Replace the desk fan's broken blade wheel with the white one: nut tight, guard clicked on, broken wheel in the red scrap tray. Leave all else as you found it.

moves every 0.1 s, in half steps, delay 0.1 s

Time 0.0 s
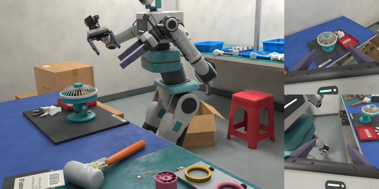C515 R448551706546563437413518455128e442549806 L472548577418557495488492599128e569569600

hold
R500494500 L500494500
R500480500e500482500 L500480500e500480498
R500466500e500464500 L500464500e500464500
R500460500e500458500 L500458500e500458502
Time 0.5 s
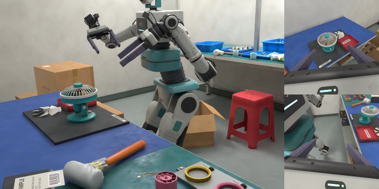C515 R448548706546563437413518455128e442548806 L472545577418557495488492599128e569567599

R500464500e502462502 L500466500e501462504
R500476500e502474502 L500478500e501476504
hold
hold
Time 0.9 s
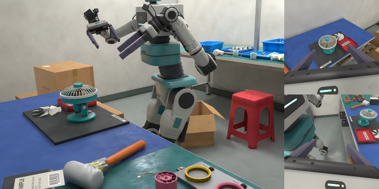C515 R448541706546563437413518455128e442540806 L472538577418557494488492599128e569559600

hold
hold
hold
B500500502
B500500507
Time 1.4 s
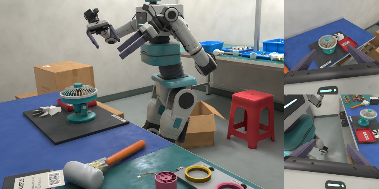C515 R448541706546563437413518455128e442540806 L472538577418557494488492599128e569560600

B500500514
B500500523
L502500500 B500500532
R500500498 B500500539
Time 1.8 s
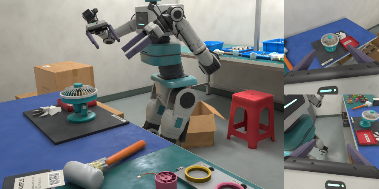C515 R448541702549563440415518450128e438540802 L480538574419557490483492598128e574560601

B500500546
B500500553
L502500498 B500500559
B500500564
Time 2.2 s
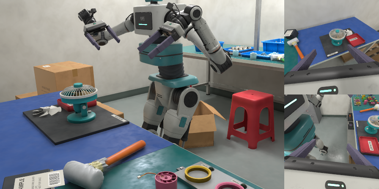C515 R451541689558563448424518438128e427540788 L501538568421557478468492594128e589560609

B500500568
B500500573
B500500576
R502500500 B500500578
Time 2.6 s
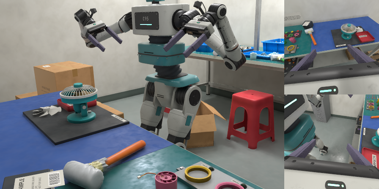C515 R458541672567563462439518423128e413540764 L534538565428557461448492585128e610560623

B500500580
B500500581
B500500581
L500500502 B500500580
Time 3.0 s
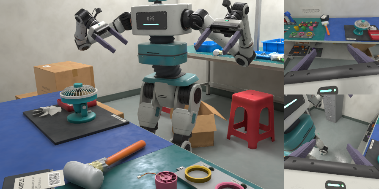C515 R471541655575563479460518410128e404540733 L570538570439557445429492570128e629560645

B500500577
B500500574
B500500571
B500500568
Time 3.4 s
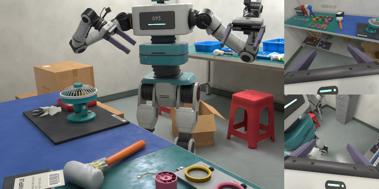C515 R486541642578563498482518403128e403540702 L603538583454557432414492551128e643560670

B500500563
B500500556
L500500498 B500500550
B500500543
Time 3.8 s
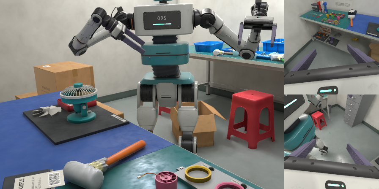C515 R500541634577563512501518402128e408540677 L626538598468557425406492534128e649560692

B500500536
R498500500 L498500500 B500500528
L498500498 B500500521
B500500513
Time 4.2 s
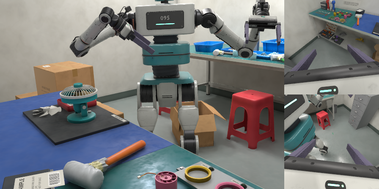C515 R508541632575563520510518402128e413540663 L637538608475557422404492525128e651560706

B501500505
B508500500
L498500498 B520500499
B534500499
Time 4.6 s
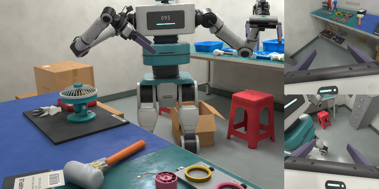C515 R510541630575563521512518402128e414540659 L639538608477557421403492523128e651560707

R499502494 B545500499
B554500500
B559500500
B561500499
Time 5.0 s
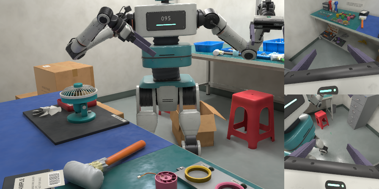C515 R508541608575563521512518402128e413540641 L637538587477557421403492523128e650560688

B560500499
B555500500
B548500500
B538500499
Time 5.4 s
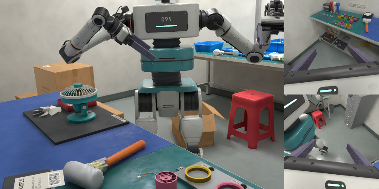C515 R506541582575563521512518402128e411540615 L636539560477557421403492523128e649560662

B526500499
B513500500
B503500497
B499500489
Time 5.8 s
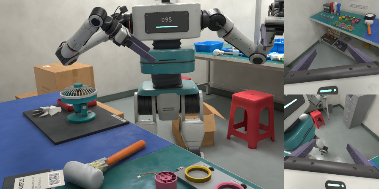C515 R506541572575563521512518402128e410540602 L635539550477557422403492523128e648559649

B499500479
B500500468
L498500498 B500500457
R498500500 B500500449
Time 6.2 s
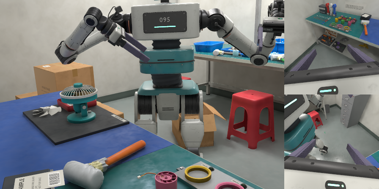C515 R500541575576563515504518402128e407540610 L627539543470557424405492531128e647560642

B500500441
L500500498 B501500435
B501500430
B500500426
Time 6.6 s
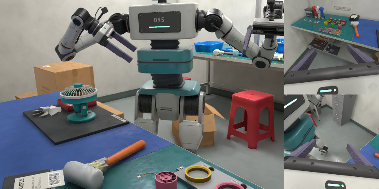C515 R485541582578563500485518403128e401540632 L604538526457557430413492548128e643559621

R500500502 B500500423
B500500423
L498500500 B500500424
B500500426
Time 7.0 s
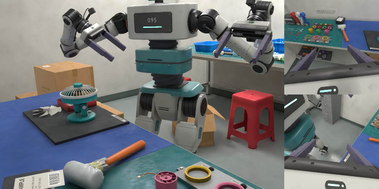C515 R469541594576563482463518409128e400540663 L571538512442557443426492567128e632559595

B500500430
B500500436
L502500500 B500500443
B500500451
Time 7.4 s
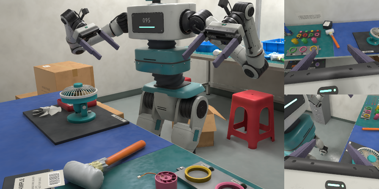C515 R458541608570563466445518419128e404540691 L540538506431557456442492581128e617559574

L502500500 B500500460
L502500500 B500500469
B500500479
R500500498 L502500500 B500500490
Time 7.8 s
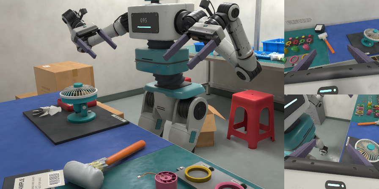C515 R453541617566563458436518426128e410540707 L523538506426557464452492587128e606559563

L504500499
hold
hold
hold
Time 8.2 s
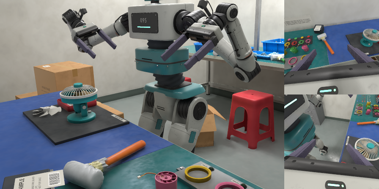C515 R452541617565563458435518426128e411540708 L522538506426557465453492588128e604560562

R490504477509514505491 L476512512500510502497
R478506453518528511477 L450524527501522504492
R468508430523542514500 L425536539501532508500
R460510419525552518462 L409544550502540510486
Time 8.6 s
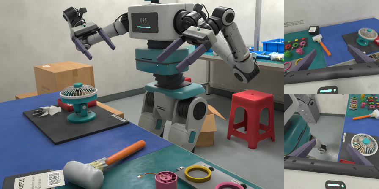C515 R449542610555570455424521438120e409537704 L515542510421556474463491593126e604561563

R457510414525558518500 L400548555502544512500
R455510412521562519486 L400548555500544514495
R455508412517564519500 L400548555501544516500
R453506415513564520485 L402546557501544516494
